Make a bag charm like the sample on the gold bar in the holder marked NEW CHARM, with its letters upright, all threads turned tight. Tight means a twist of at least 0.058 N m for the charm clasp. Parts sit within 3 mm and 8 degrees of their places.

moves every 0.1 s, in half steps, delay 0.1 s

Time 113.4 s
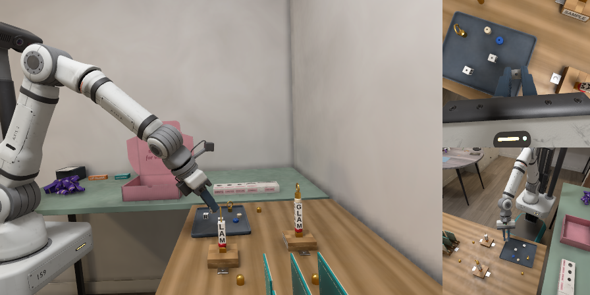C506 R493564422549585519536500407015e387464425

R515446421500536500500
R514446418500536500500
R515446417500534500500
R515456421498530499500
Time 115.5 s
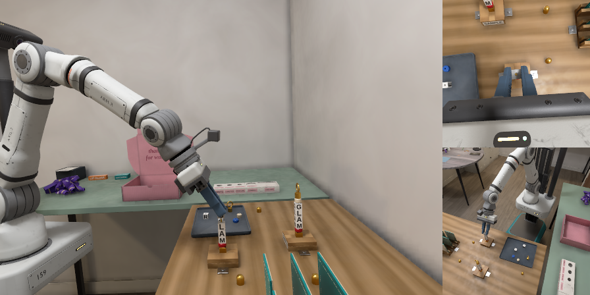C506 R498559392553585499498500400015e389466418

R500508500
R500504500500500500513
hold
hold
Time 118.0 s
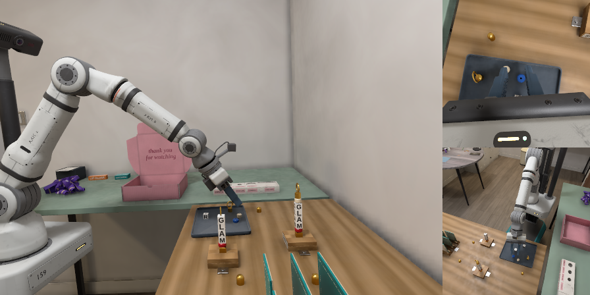C506 R511571449553584514526500404028e402472436

R510506527
R504500509500498500500
hold
hold
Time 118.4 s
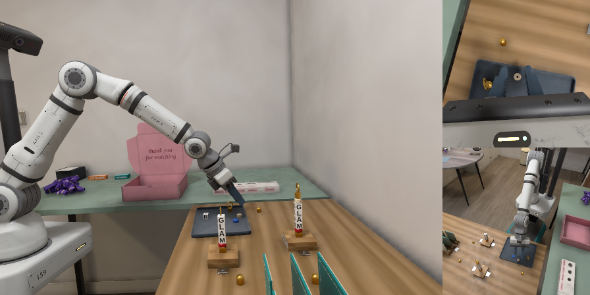C506 R512572453553584515528500404028e403473438

R498516499
R498532499
R498544499
R498540499
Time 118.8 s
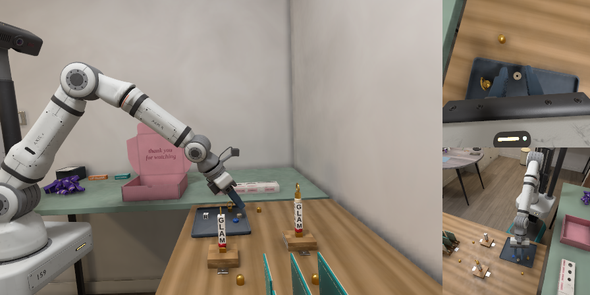C506 R512577453553584515528500404028e405475438

R498532499
R500524500
R500512500
hold
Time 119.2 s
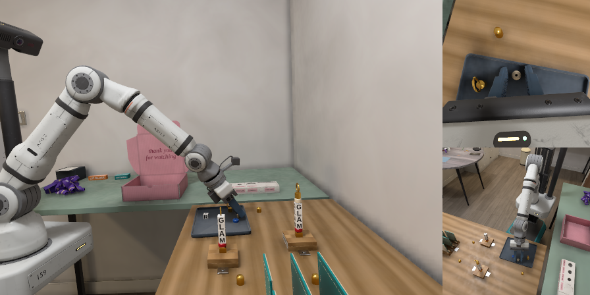C506 R512583453553584515528500404028e408477438

hold
R500500500500500500472
R500500500
hold
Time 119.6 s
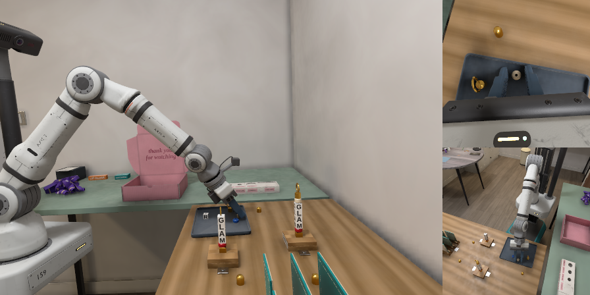C506 R512583453553584515528500404020e408477438

hold
hold
hold
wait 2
R500476500
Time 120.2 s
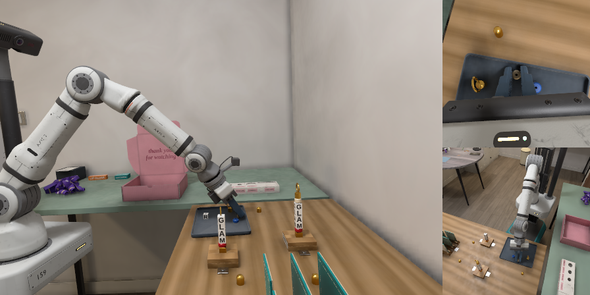C506 R512583453553584515528500404014e408477438

R498452496
R495430476500504500500
R490426453500508500500
R485432425500512500500
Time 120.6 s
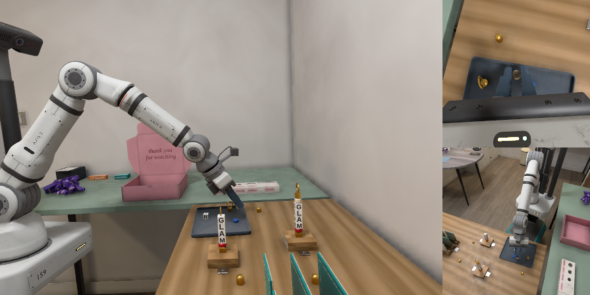C506 R511571448553584514526500403014e401472436

R480446406500514500500
R478458398500516500500
R477460395500516500500
R476458397500516500500
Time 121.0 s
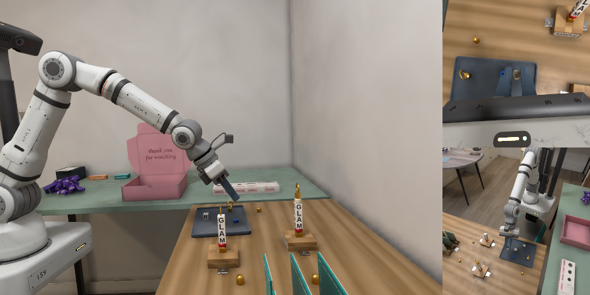C506 R506561428555583509516500401014e393467429

R477456395500516500500
R479458396499516502500
R480460399499516502500
R480468406498514499500
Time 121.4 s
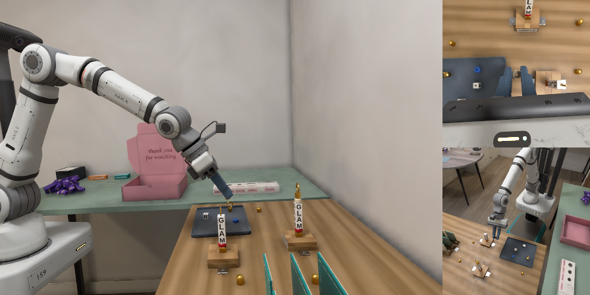C506 R502552407555584503505500400014e387464423

R482476418498510499500
R485492434500508500500
R489500450
R494504471
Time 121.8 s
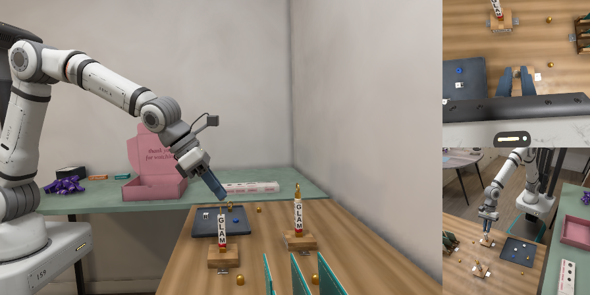C506 R498549393555583500499500400014e385463420

hold
hold
hold
hold
R500504500
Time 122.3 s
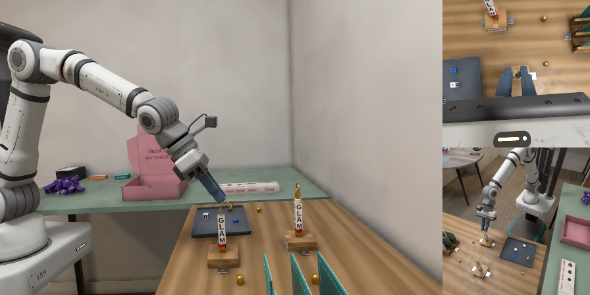C506 R498550392555583499499500400014e385463419

R500508500
R500516500
R500520500
R500522500
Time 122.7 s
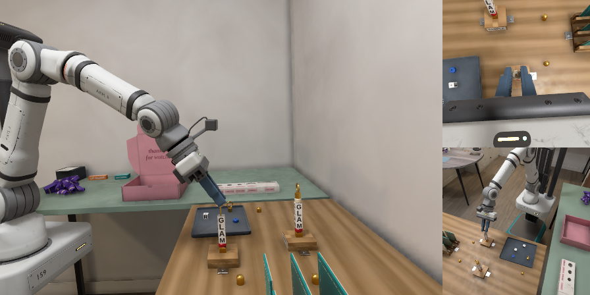C506 R498553392555583499499500400014e386464419

R500522500
R500518500
R500514500
R500508500
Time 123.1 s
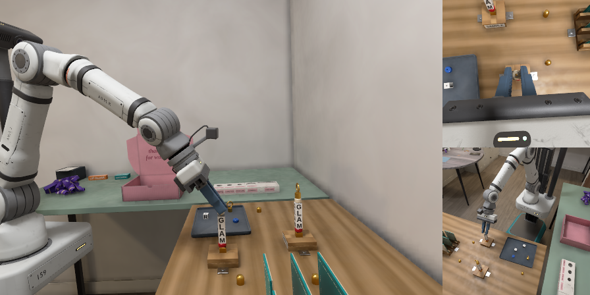C506 R498556392555583499499500400014e388465418

R500504500500500500514
hold
hold
hold
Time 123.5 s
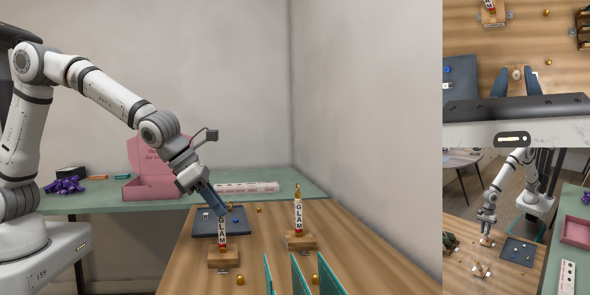C506 R498557392555583499499500400028e388465418

hold
hold
R480486502
R463476509499498502494
R465478537496488507500
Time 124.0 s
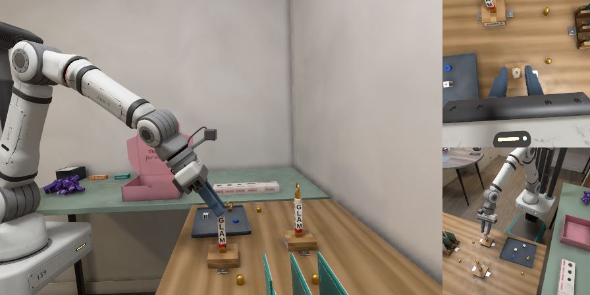C506 R495555392555583499499500400028e384463419

R484496572494478515500
R505512593491472520500
R512516599490468522500
R514520600490468522500
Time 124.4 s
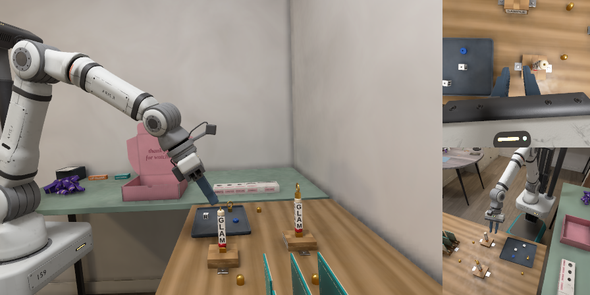C506 R494556409544590503518495402022e386463424

R516520601491468520500
R514520600493468521500
R515520598493468521500
R515520598491468520500
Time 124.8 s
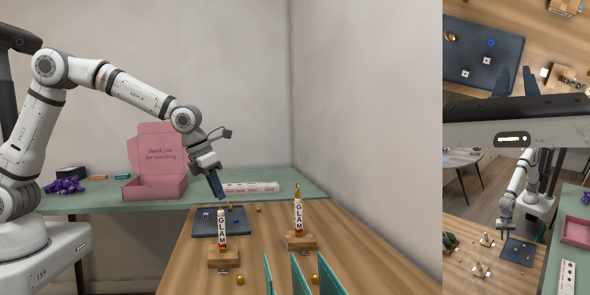C506 R497560429529596506540493409022e395467430

R513520598491466520500
R513518598491466520500
R514518596493468521500
R515518598491468520500
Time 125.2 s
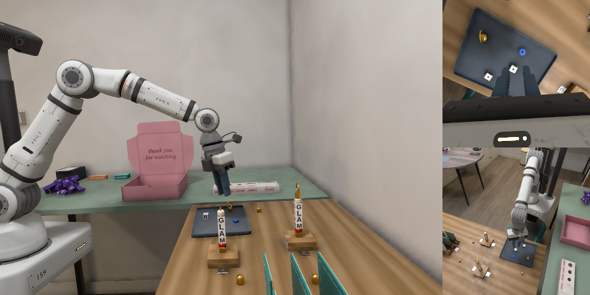C506 R500564449513599504561495421022e405475439

R514518593491470520500
R510514568494470515500
R506508538497472510500
R503504523500474504500
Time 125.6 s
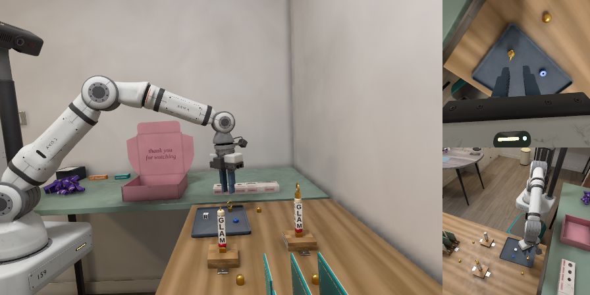C506 R503567464502600500577499436022e414483446

R502504520498470503500
R501504514499448502500
R501502505499420502500
R500500500502402501500
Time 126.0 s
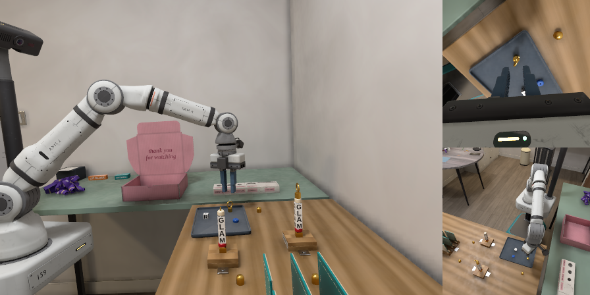C506 R503567467500600500595500468022e415485448

R500502500502392501500
R498502499500388500500
R500502500500388500500
R500502500500388500500
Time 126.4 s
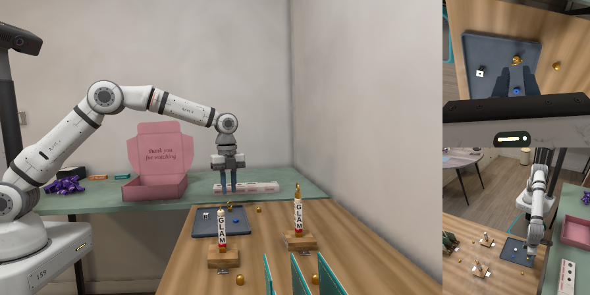C506 R503568467500600500590500543022e415485448

R501504498502388501500
R500502500502388501500
R500502500500390500500
R500502500500392500500
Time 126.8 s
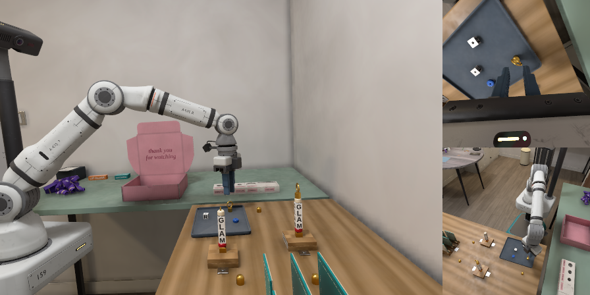C506 R503569466500600500534500594022e416485448

R498502499500398500500
R500504500500412500500
R500502500500428500500
R499500502499448502500
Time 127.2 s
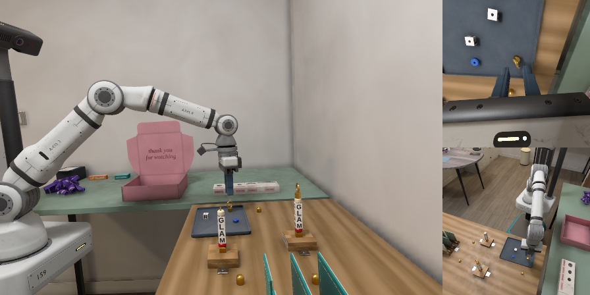C506 R503569466500600500472500596022e416485448

R498500499500464500500
R500500500500480500500
hold
R500500500
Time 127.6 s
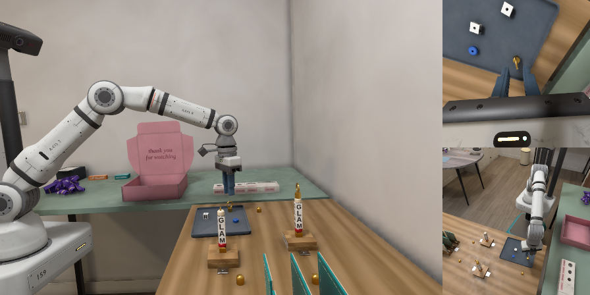C506 R503569466500600500456500590022e416485448

hold
R498502499
R500516500500504500500
R498530499500508500500
R497540501
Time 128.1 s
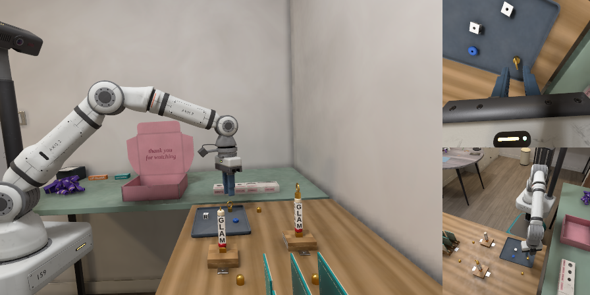C506 R503571466500600500457500590022e416486448

R500540500500504500500
R500534500
R500524500
R498510499
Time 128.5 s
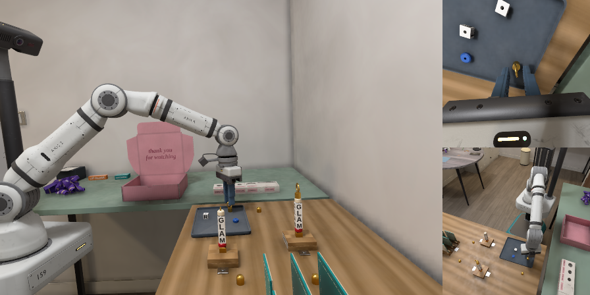C506 R503579466500600500460500591022e418488449

R500504500
R500500500
R500500500500500500478
hold
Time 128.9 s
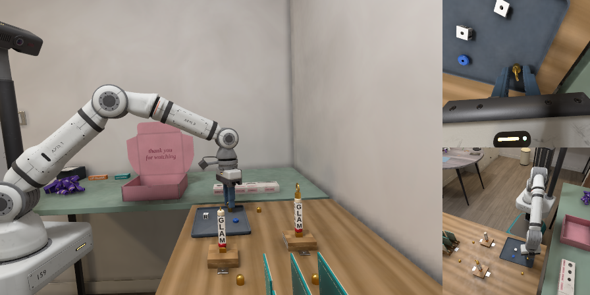C506 R503580466500600500460500591022e418488449

hold
hold
hold
hold
